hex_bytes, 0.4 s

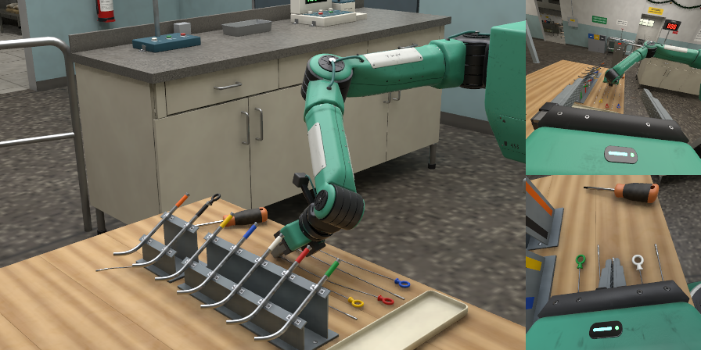R 19 655 1327, -53 67 52, 70 0 71, 3. L 401 368 969, -75 7 66, 66 3 75, 110. Camera 1492, -1 35 94, 100 2 0

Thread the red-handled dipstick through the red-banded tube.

9F67E14FF881649757FFF800800801800800800000
